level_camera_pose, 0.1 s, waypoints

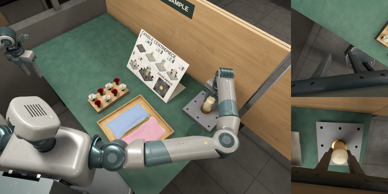R 388 969 581, 0 100 0, 61 -1 -79, 49. L -620 838 689, 0 100 0, 99 0 -14, 61. Base. Camera 1078, 1 84 54, 100 -1 0
R597742395500600500561499421049 L345710422500600500599500486061 B500500500

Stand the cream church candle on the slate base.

R597744395500600500562500422039 L345709422500600500599500486061 B500500501
